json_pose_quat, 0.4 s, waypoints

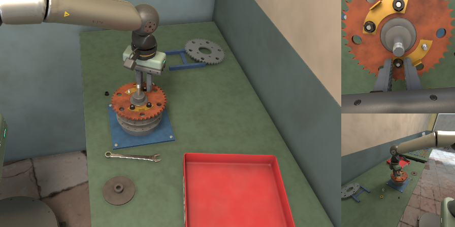R 600 54 122, 0 0 -100, -87 49 0, 17. Camera 487 -669 777, 18 66 -73, 97 -22 4
{"arm": {"position": [0.600, 0.054, 0.122], "rotation": [0.000, 0.503, -0.864, -0.002], "gripper": 0.017}}

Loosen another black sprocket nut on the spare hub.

{"arm": {"gripper": 0.000}}
